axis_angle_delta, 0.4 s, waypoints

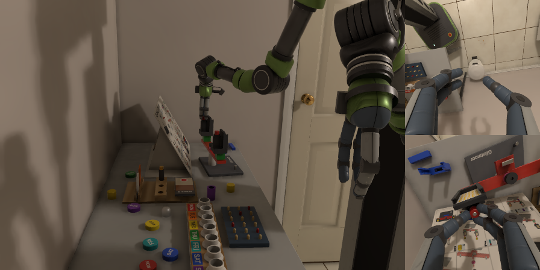R 187 -759 206, 5 0 -100, 46 89 3, 6, tips 0 -11 145, 12 16 146, -12 8 146. L 438 317 366, 0 0 -100, 57 82 0, 36, tips 0 27 146, 12 -26 147, -12 -26 147. Base. Camera 862 673 578, -41 -87 -28, -91 42 2

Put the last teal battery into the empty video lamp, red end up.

right position: -0.1 0.1 0.0; gripper: 1.4; thumb: 0.0 -0.3 0.0; index: 0.0 0.4 0.0; middle: 0.0 0.4 0.0
left position: 0.0 0.0 0.0; rotation: -1.00 -0.08 0.02 0.1; gripper: 3.6; thumb: 0.0 -0.1 0.0; index: 0.0 0.0 0.0; middle: 0.0 0.0 0.0
base: 0.0 0.0 0.0
